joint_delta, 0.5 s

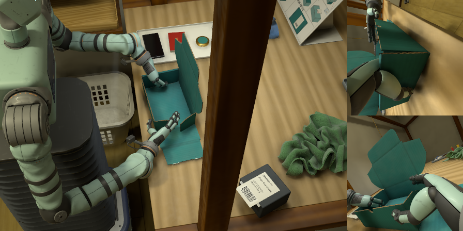R joints 1 20 -23 101 111 -34 -3, 392 -34 869, -3 98 -19, 98 7 18, 81, tips 12 13 102, 20 108 94, 3 112 99. L joints 7 29 -17 114 58 -67 -47, 441 180 816, 57 13 -81, -19 98 2, 5, tips 9 -30 104, 17 -47 103, 3 -48 105. Torso joints 275. Base. Camera 309 -953 2082, 9 60 -79, 99 -17 -1

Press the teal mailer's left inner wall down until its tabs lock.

R479572573523601430509480t500489503i498466511m500462506 L494511500494521540455495t505483494i500506498m500505498 B500500500
